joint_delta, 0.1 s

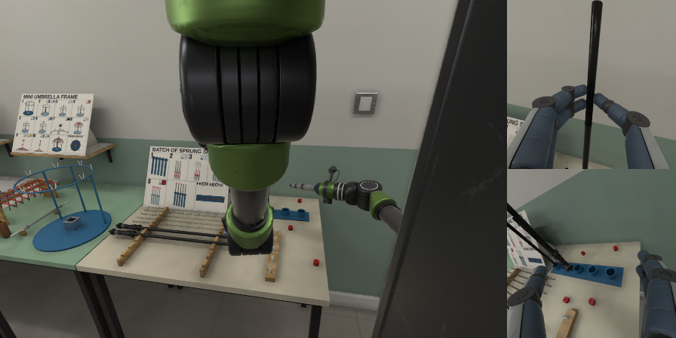R joints -21 20 73 80 -51 37, 697 137 908, 77 51 -39, 41 -86 -30, 126, tips 0 -75 146, 12 74 147, -12 74 147. L joints 15 24 112 51 -59 57, 753 325 1230, 97 23 0, 23 -97 0, 7, tips 0 10 145, 12 -14 147, -12 -13 147. Torso joints 598. Base. Camera -180 155 1364, 89 21 -40, 22 -97 -2

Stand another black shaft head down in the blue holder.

Rt500500500i500500500m500500500 L485508478498517493493t500493497i500506498m500505498 B500500500
